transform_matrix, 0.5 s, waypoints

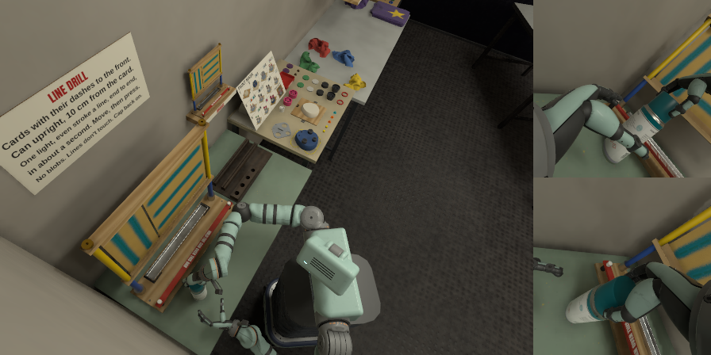R 589 -16 190, -1 -3 -100, 100 5 -1, 49, tips 13 9 105, 17 71 105, 3 71 105. L 529 62 126, 41 -91 4, -91 -41 2, 81, tips 13 11 103, 18 -89 104, 4 -90 105. Base. Camera 446 288 1481, -12 -53 -84, -99 7 10
right matrix: -0.050 0.999 -0.011 0.589 0.998 0.050 -0.025 -0.016 -0.025 -0.012 -1.000 0.190; gripper: 0.049; thumb: 0.013 0.009 0.105; index: 0.017 0.071 0.105; middle: 0.003 0.071 0.105
left matrix: -0.001 -0.913 0.408 0.529 0.049 -0.408 -0.912 0.062 0.999 0.019 0.045 0.126; gripper: 0.081; thumb: 0.013 0.011 0.103; index: 0.018 -0.089 0.104; middle: 0.004 -0.090 0.105
base: 0.000 0.000 0.000

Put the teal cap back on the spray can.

right matrix: -0.050 0.998 -0.025 0.589 0.998 0.050 -0.030 -0.016 -0.029 -0.027 -0.999 0.190; gripper: 0.035; thumb: 0.015 0.043 0.096; index: 0.017 0.050 0.101; middle: 0.004 0.059 0.103
left matrix: -0.014 -0.910 0.415 0.521 0.059 -0.415 -0.908 0.068 0.998 0.012 0.059 0.127; thumb: 0.013 0.010 0.103
